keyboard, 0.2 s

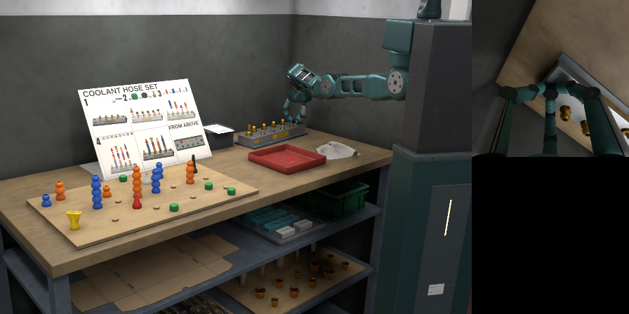R 266 486 2046, -7 97 24, -62 14 -77, 22, tips 0 -19 151, 16 9 151, -17 10 151. Base. Camera 548, 1 31 95, 100 -2 0

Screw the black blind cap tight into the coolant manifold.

> r1 w1 x15
